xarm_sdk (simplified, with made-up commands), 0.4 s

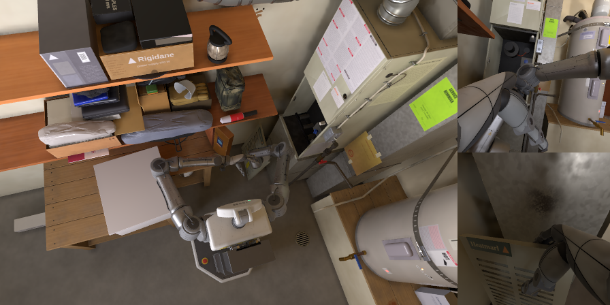R 596 -449 482, 61 -8 -79, -13 -99 0, 81, tips 11 2 134, 25 100 135, 6 99 135, -12 100 131. L 373 -208 875, -62 -60 -50, -37 79 -49, 104, tips 9 10 133, 25 -112 135, 6 -113 135, -11 -113 131. Camera -68 211 2460, 34 -18 -92, -27 -96 9
right.set_servo_cartesian([595.9, -448.7, 481.8, 179.7, -37.7, -7.4])
right.set_gripper_position(663)
right.move_thumb(10.7, 2.3, 134.0)
right.move_index(24.6, 99.9, 135.2)
right.move_middle(6.2, 98.8, 135.4)
right.move_ring(-11.6, 99.8, 131.3)
left.set_servo_cartesian([372.6, -208.4, 875.1, -135.7, -45.4, 170.0])
left.set_gripper_position(850)
left.move_thumb(8.8, 9.6, 133.2)
left.move_index(24.9, -112.4, 134.9)
left.move_middle(6.5, -112.6, 135.3)
left.move_ring(-11.3, -113.3, 131.3)

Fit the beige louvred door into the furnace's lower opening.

right.set_servo_cartesian([651.3, -446.0, 486.1, 182.2, -34.3, -6.1])
right.set_gripper_position(661)
right.move_thumb(11.1, 2.3, 134.0)
right.move_index(24.6, 99.7, 134.9)
right.move_ring(-11.5, 99.8, 131.3)
left.set_servo_cartesian([372.4, -208.5, 875.2, -135.7, -45.4, 170.0])
left.move_thumb(8.8, 9.1, 133.6)
left.move_middle(6.5, -112.5, 135.3)
